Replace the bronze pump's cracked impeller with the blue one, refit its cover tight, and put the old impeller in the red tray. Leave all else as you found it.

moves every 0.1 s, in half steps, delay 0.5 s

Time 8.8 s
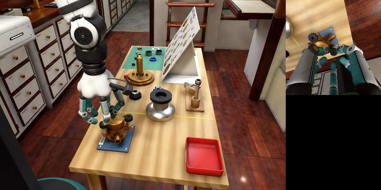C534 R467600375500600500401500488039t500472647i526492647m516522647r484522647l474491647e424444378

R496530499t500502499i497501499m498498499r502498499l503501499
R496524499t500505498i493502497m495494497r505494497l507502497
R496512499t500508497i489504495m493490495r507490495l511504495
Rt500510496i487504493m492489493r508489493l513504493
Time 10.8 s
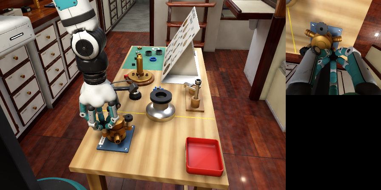C534 R466606374500600500429500430021t500480645i519495645m510516645r490514644l483494644e429449378

R496496501500396500500
R496498501500396500500
R496498501500396500500
R496496501501396502500
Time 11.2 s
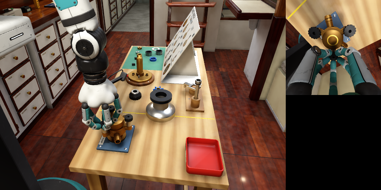C534 R466606374500600500500500400021t500481645i519495645m510516645r489514644l483495644e429449378

R496498501501396502500
R496498501500396500500i484501492r510490493
R494496502500396500500
R494498500500396500500
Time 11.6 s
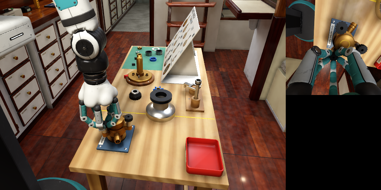C534 R467606374501600500572499430021t500481645i519495645m510516645r489514644l483495644e429449378

R494498500500398500500
R494498500500398500500
R494498500501396502500
R494498500499396503500
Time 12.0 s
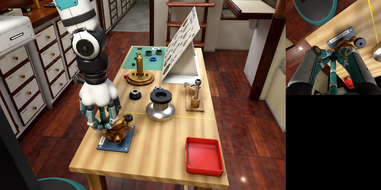C534 R467606374500600500600500503021t500481645i518495645m510516645r489514644l483495645e429449378

R494498500500396500500
R494498500500396500500
R493498498500396500500
R495498497500396500500i485504491l514503492
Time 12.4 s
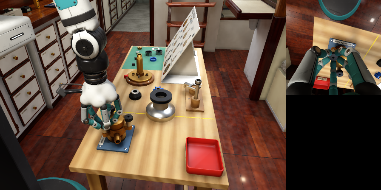C534 R467606374501600500568499573021t500480645i518494645m510515645r490515645l482495645e429449378

R495498497500396500500
R495496497500398500500
R495496497500428500500
R495498497500470500500
